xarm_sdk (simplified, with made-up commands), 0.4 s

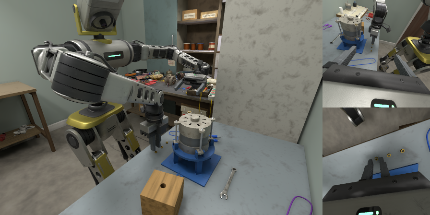R 334 -76 33, 0 0 -100, 28 96 0, 19. L 374 194 198, -18 -92 -35, -98 19 0, 110. Base. Camera 592 -540 426, -41 83 -39, 90 43 -2
right.set_servo_cartesian([334.0, -76.0, 32.6, -180.0, -0.1, 163.8])
right.set_gripper_position(147)
left.set_servo_cartesian([374.1, 194.2, 198.1, -179.4, -69.4, -101.7])
left.set_gripper_position(850)
base.move(0.0, 0.0, 0.0)

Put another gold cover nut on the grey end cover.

right.set_servo_cartesian([333.5, -77.0, 12.3, -180.0, -0.2, 163.8])
left.set_servo_cartesian([374.3, 194.4, 197.9, -179.4, -69.4, -101.7])
base.move(0.1, -0.1, 0.0)
